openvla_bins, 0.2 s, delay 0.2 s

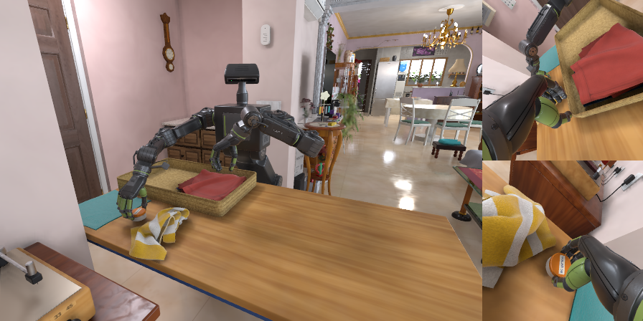R -392 197 900, 1 95 30, -38 29 -88, 46, tips 15 15 124, 21 78 126, 4 76 126, -12 69 121, -28 72 109. L -61 27 918, 0 97 23, 96 7 -27, 28, tips 15 -25 124, 21 -69 125, 4 -68 126, -13 -69 122, -27 -71 109. Base. Camera 1295, -1 -95 -31

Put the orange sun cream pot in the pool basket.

128 107 133 128 116 125 84 128 128 128 128 128 128 128 128 128 128 128 128 128 128 128 128 128 128 128 128 128 75 128 128 128 128 128 128 128 128 128 128 128 128 128 128 128 128 128 128
